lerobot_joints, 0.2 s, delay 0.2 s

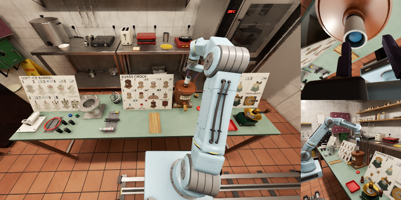R joints 12 36 5 74 -27 84 -2, 640 -92 290, 0 0 -100, -49 -87 0, 45. Torso joints 537. Base. Head 0 49. Camera 18 185 722, 66 0 -75, 0 -100 0
{"j1.pos": 12.2, "j2.pos": 36.1, "j3.pos": 5.4, "j4.pos": 73.5, "j5.pos": -27.4, "j6.pos": 83.8, "j7.pos": -1.7, "grip.pos": 62, "t1.pos": 537.0, "forward.pos": 0.0, "left.pos": 0.0, "turn_left.pos": 0.0, "pan.pos": 0.1, "tilt.pos": 48.8}

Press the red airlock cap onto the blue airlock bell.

{"j1.pos": 11.7, "j2.pos": 36.1, "j3.pos": 5.4, "j4.pos": 72.7, "j5.pos": -27.7, "j6.pos": 84.8, "j7.pos": -1.7, "grip.pos": 62, "t1.pos": 537.1, "forward.pos": 0.0, "left.pos": 0.0, "turn_left.pos": 0.0, "pan.pos": 0.1, "tilt.pos": 48.8}
